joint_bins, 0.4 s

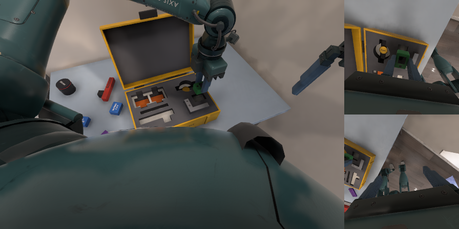R joints 112 50 -92 118 -70 97 -111, 374 -183 273, 0 0 -100, 0 -100 0, 110. L joints 104 25 -111 101 -79 73 28, 439 75 129, -1 0 -100, -70 -72 0, 31. Torso joints 434. Base. Head 24 59. Camera 92 28 496, 47 21 -86, 41 -91 0

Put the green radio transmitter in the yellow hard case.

128 128 128 128 128 128 128 255 117 125 123 125 119 119 128 46 128 128 128 128 128 128
